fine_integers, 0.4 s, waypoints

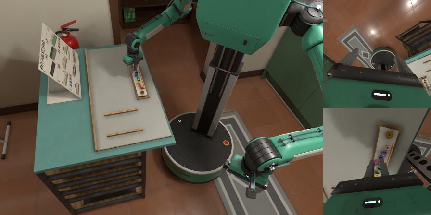R 147 -504 83, 0 0 -100, -91 41 0, 18. L 629 246 303, 0 0 -100, 0 -100 0, 110. Base. Camera 1039 115 1063, -57 -26 -78, -48 87 6
14707,-50424,8267,-16974,26377,8,1777,62942,24563,30311,-31369,24,38,11000,0,0,0

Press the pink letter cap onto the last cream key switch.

10178,-51192,7027,-12052,29022,-38,1495,62944,24570,30309,-31373,25,43,11000,1,1,1
